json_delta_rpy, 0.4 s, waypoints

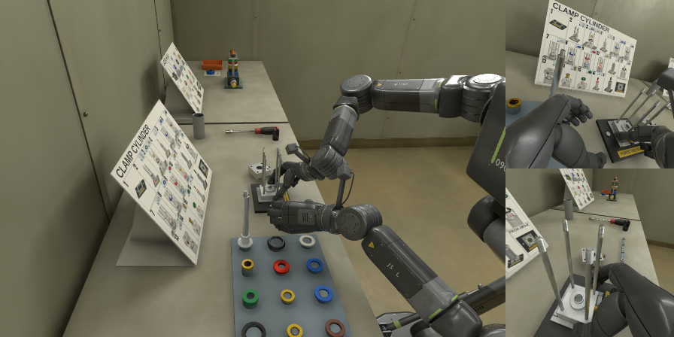R 525 -307 27, 55 0 -84, 0 -100 0, 65, tips 15 7 124, 24 86 125, 7 87 126, -10 41 65, -22 39 59. L 510 -153 83, 0 -85 -53, -100 0 0, 60, tips 15 -9 125, 21 -84 125, 4 -85 125, -12 -85 122, -27 -87 109. Base. Camera 676 509 614, -8 -85 -53, -100 9 2

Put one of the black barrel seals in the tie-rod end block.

{"right": {"position": {"x": 0.1, "y": -0.2, "z": 3.8}, "grip": 0.78, "thumb": {"thumb_x": 0.0, "thumb_y": -5.0, "thumb_z": 0.0}, "index": {"index_x": 0.0, "index_y": 6.0, "index_z": 0.0}, "middle": {"middle_x": 0.0, "middle_y": 5.1, "middle_z": -0.1}, "ring": {"ring_x": 0.0, "ring_y": 0.0, "ring_z": 0.3}, "little": {"little_x": 0.2, "little_y": 0.0, "little_z": 0.1}}, "left": {"position": {"x": 0.1, "y": -0.2, "z": -0.2}, "rotation": {"roll": -0.1, "pitch": 0.0, "yaw": 0.0}, "thumb": {"thumb_x": 0.2, "thumb_y": -0.2, "thumb_z": 0.0}, "index": {"index_x": 0.0, "index_y": 0.6, "index_z": 0.0}, "middle": {"middle_x": 0.0, "middle_y": -0.2, "middle_z": 0.0}, "ring": {"ring_x": 0.0, "ring_y": -0.3, "ring_z": 0.0}}, "base": {"forward": 0.0, "left": -0.1, "turn_left": 0.0}}
